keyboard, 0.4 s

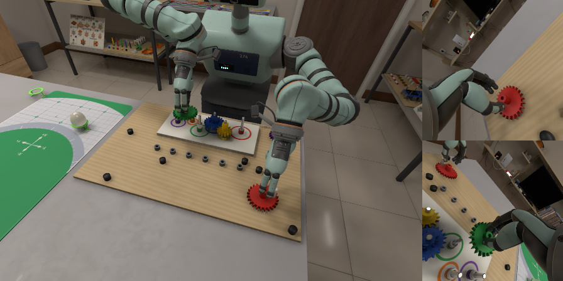R -63 361 535, 0 100 0, -25 0 -97, 10, tips 13 28 105, 20 52 105, 5 51 106. L 142 414 312, 0 100 0, 30 -1 96, 29, tips 12 -19 104, 20 -60 105, 5 -60 105. Base. Camera 482, 2 67 74, 100 -3 0

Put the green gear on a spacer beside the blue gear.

R> d36 f8 w15 x10
